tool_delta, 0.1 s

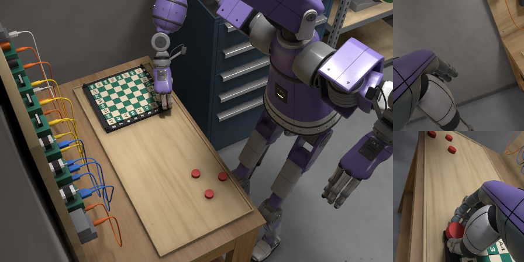R -78 1221 1133, 4 100 -5, 1 -5 -100, 21, tips 14 29 124, 23 66 125, 6 65 125, -10 42 56. L 347 826 538, 0 100 0, 76 0 65, 96, tips 15 12 123, 21 -106 124, 4 -106 125, -13 -107 122. Base. Camera 1260, 2 77 63, 100 -2 0

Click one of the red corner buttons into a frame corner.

R501499495500500500485t502512497i499493498m500493498r500499500 L500500500
